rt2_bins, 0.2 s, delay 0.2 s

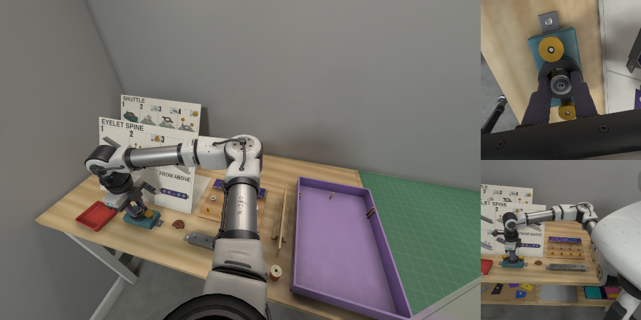R 701 188 61, 1 0 -100, 82 -57 1, 25. Base. Camera 249 -28 590, 71 -25 -65, -33 -94 0

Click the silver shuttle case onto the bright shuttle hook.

0 128 128 128 127 128 128 254 128 128 128
